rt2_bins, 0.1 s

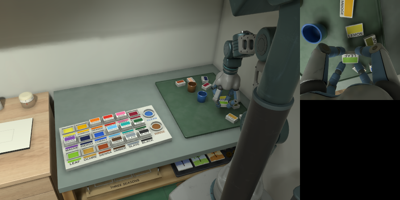R 456 -238 54, 0 0 -100, -96 -29 0, 42, tips 0 -30 157, 31 0 157, 0 31 157, -31 0 157. Base. Camera -250 427 774, 72 -31 -62, -39 -92 0

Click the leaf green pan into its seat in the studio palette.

0 128 145 131 128 128 154 212 128 128 128 128 128 128 128 128 128 128 128 128 128 128 128
